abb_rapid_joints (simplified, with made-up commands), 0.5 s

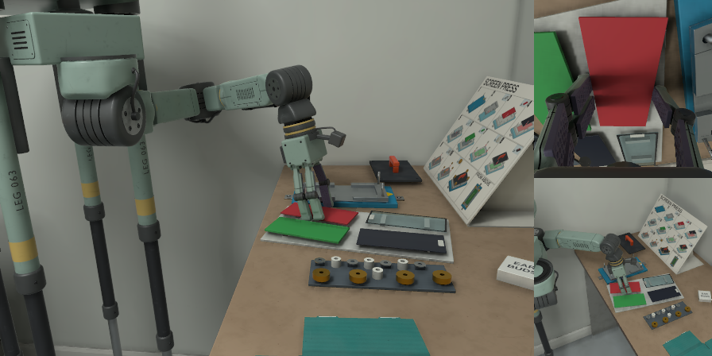R joints -116 86 82 134 94 85 -28, 513 268 29, 26 4 -97, -16 99 0, 66. Torso joints 610. Base. Camera 953 -424 339, -61 74 -29, 78 63 -4
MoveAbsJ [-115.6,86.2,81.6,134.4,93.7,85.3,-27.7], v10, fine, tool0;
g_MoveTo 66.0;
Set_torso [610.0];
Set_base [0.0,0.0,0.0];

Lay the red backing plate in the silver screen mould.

MoveAbsJ [-116.1,90.7,73.6,128.8,86.4,89.0,-29.5], v150, fine, tool0;
g_MoveTo 60.3;
